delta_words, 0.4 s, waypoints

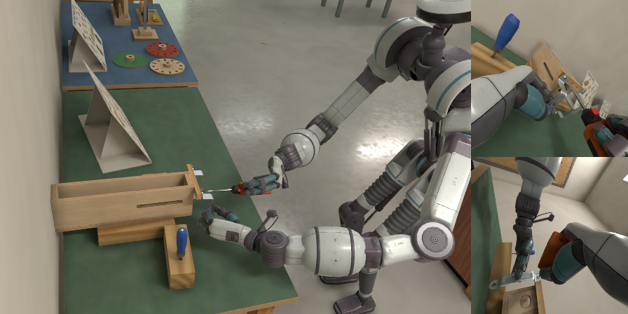R 150 917 1069, -90 17 -40, 27 -51 -82, 36, tips 27 30 154, 30 87 155, 5 86 154. L 53 989 1024, -33 25 91, 94 4 33, 2, tips 22 -47 153, 30 -69 155, 5 -69 154. Base. Camera 1888, 8 60 80, 99 -13 0

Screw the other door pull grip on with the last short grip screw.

R right 1 away 1 tipaway 0 close 15t500528492i500482495m500494499 L away 2 tipaway 1 close 2t503477491i499517493m501510495 B501500500
